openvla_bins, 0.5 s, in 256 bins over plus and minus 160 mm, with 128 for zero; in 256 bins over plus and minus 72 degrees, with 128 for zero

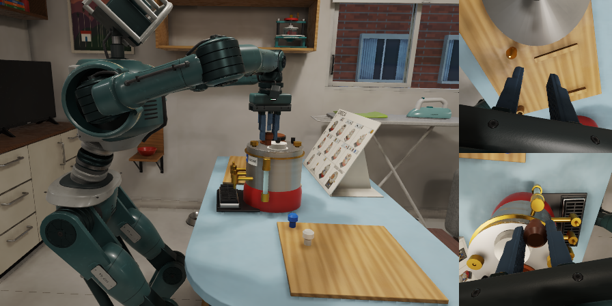R 113 -50 986, -2 97 24, -97 4 -24, 26. L 152 -110 1459, -2 97 23, 80 15 -58, 31. Base. Camera 428, 2 -97 -24

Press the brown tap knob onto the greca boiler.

72 111 210 128 117 125 39 128 128 128 128 128 128 71 128 128 128
